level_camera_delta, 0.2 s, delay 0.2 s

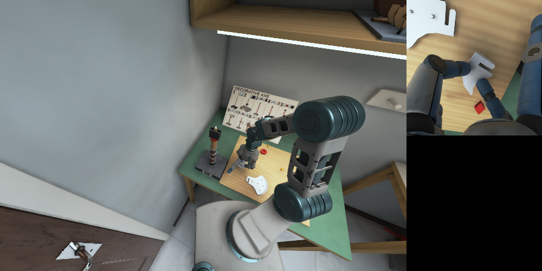R 239 714 390, 0 100 1, -52 0 86, 19, tips 0 -20 156, 108 0 151, 0 18 155, -100 0 155. Base. Camera 772, 0 77 64, 100 0 0

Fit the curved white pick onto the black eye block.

R555494536500500500485t500502499i500500499m500496498r502500501 B500500500
